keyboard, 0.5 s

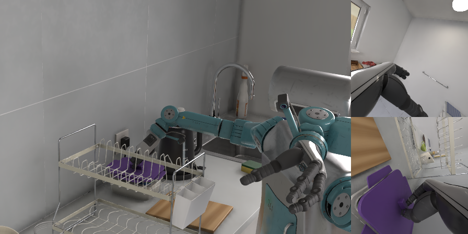R -104 844 1965, -44 85 29, -47 6 -88, 2, tips 15 32 124, 17 53 125, 7 45 63. L 169 392 841, -80 34 -50, -49 13 86, 96, tips 15 12 123, 21 -106 124, 4 -106 125. Base. Camera 956, 2 32 95, 100 -5 0

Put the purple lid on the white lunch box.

R> a4 f18 s1 k2 e1 j1 x2 thumb 1 1 0 index 0 1 1
